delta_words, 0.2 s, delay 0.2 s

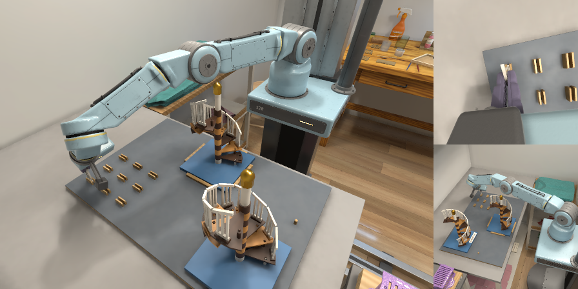R -381 487 494, -44 85 30, 57 0 82, 3. Base. Camera 566, -1 64 77, 100 1 0

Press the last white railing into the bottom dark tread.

R right 3 up 14 away 1 tipaway 0 close 3
